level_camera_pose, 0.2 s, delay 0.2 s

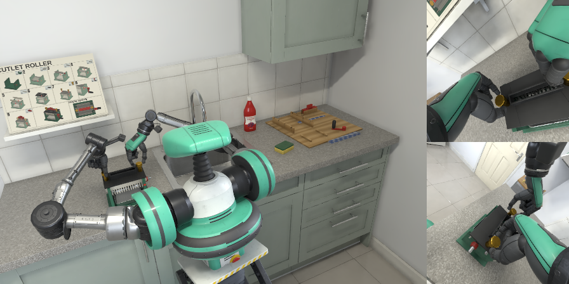R -387 720 1208, 1 100 1, -81 1 -58, 17, tips 15 24 124, 15 69 125, 7 44 74, -10 40 66, -21 39 60. L -524 720 1149, 0 100 0, 56 -1 -83, 17, tips 15 -24 125, 15 -69 126, 7 -43 75, -10 -41 66, -22 -39 59. Base. Camera 1805, -3 47 88, 100 7 0
R403680552501600501419501442017t500500500i500500500m500500500r500500500l500500500 L369680537500600500556499417017t500500500i500500500m500500500r500500500l500500500 B500500500

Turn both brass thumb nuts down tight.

R403680552501600501418501442009t500505500i500496500m500500499 L369680537500600500556499417000t500494500i500507500r500500499
